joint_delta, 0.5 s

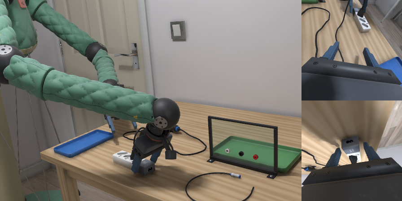R joints 21 60 -25 54 84 -99 33, 580 -825 27, -30 41 -86, -82 -58 1, 70. L joints 48 -11 -95 72 -147 26 20, 541 -567 61, 15 -82 -55, -98 -18 0, 75. Torso joints 856. Camera 502 -1774 494, 12 96 -27, 98 -15 -10

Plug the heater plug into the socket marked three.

R511543508546530460530500
